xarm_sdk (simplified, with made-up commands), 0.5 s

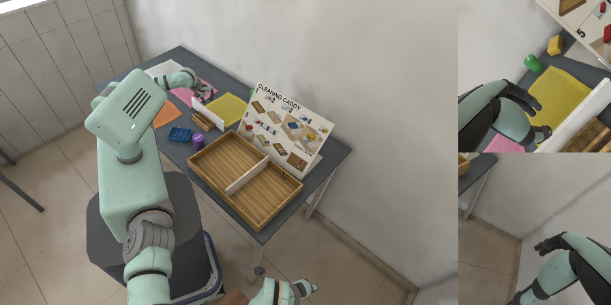R 364 -425 1003, 0 0 -100, 100 0 0, 81, tips 13 -10 103, 18 89 104, 3 90 105. L 372 528 951, 0 -1 -100, -93 -36 0, 26, tips 13 -20 104, 18 -59 106, 3 -59 105. Base. Camera 133 -517 1858, 20 59 -78, 95 -32 0
right.set_servo_cartesian([364.5, -424.7, 1002.9, -179.9, 0.0, 90.1])
right.set_gripper_position(850)
right.move_thumb(12.6, -10.3, 103.3)
right.move_index(17.8, 89.0, 104.3)
right.move_middle(3.4, 89.6, 105.3)
left.set_servo_cartesian([371.8, 528.5, 950.9, 180.0, -0.5, -68.9])
left.set_gripper_position(276)
left.move_thumb(12.9, -19.9, 104.1)
left.move_index(17.7, -58.5, 105.8)
left.move_middle(3.4, -58.7, 105.2)
base.move(0.0, 0.0, 0.0)

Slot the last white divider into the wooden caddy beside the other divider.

right.set_servo_cartesian([364.5, -424.6, 1002.9, -179.9, 0.0, 90.1])
left.set_servo_cartesian([368.7, 543.4, 904.3, 179.8, -0.1, -65.7])
left.set_gripper_position(274)
left.move_thumb(13.1, -19.9, 104.1)
left.move_index(17.6, -58.5, 105.8)
left.move_middle(3.4, -58.2, 105.4)
base.move(0.0, -0.1, 0.0)
